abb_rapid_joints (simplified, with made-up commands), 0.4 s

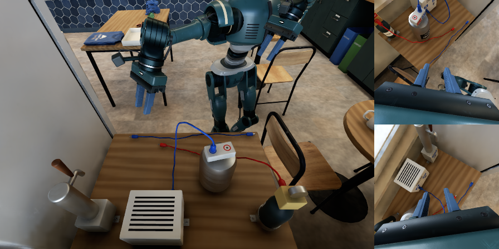R joints 69 82 -42 81 -121 104 -123, 405 -657 1140, 14 -39 -91, -93 -36 1, 36. L joints 133 2 -106 95 -46 48 -2, 353 -167 1180, 6 -48 -88, -99 -13 0, 36. Torso joints 435. Base. Camera 825 -663 1487, -63 22 -74, 37 93 -4
T_ROB_R: MoveAbsJ [68.5,82.3,-42.4,80.9,-120.7,103.7,-123.1], v10, fine, tool0;
T_ROB_R: g_MoveTo 36.2;
T_ROB_L: MoveAbsJ [133.4,2.2,-105.9,95.0,-45.6,47.7,-1.8], v10, fine, tool0;
T_ROB_L: g_MoveTo 36.4;
Set_torso [434.6];
Set_base [0.0,0.0,0.0];

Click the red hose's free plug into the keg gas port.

T_ROB_R: MoveAbsJ [68.6,82.2,-42.5,80.9,-120.9,103.8,-123.1], v40, fine, tool0;
T_ROB_L: MoveAbsJ [133.3,2.3,-106.0,94.9,-45.7,47.7,-1.8], v20, fine, tool0;
Set_base [4.0,3.0,-1.3];
